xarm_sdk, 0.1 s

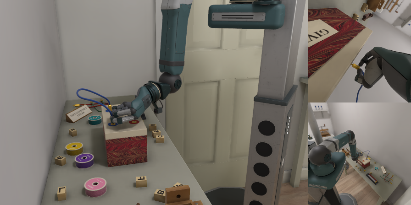R 257 611 937, 78 58 -24, -61 79 -4, 2, tips 14 35 106, 18 60 108, 6 45 63. Base. Camera -278 1175 1241, 52 -79 -32, -84 -55 -2
arm.set_servo_cartesian([256.5, 610.8, 937.0, -170.5, 75.7, -133.3])
arm.set_gripper_position(21)
arm.move_thumb(13.5, 35.2, 105.6)
arm.move_index(18.4, 60.0, 108.0)
arm.move_middle(6.5, 45.2, 62.9)
base.move(0.0, 0.0, 0.0)

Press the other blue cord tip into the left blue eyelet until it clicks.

arm.set_servo_cartesian([257.4, 611.6, 942.7, -170.2, 75.7, -133.2])
arm.move_thumb(13.4, 35.1, 105.4)
arm.move_index(18.4, 60.0, 107.9)
arm.move_middle(6.4, 45.2, 62.8)
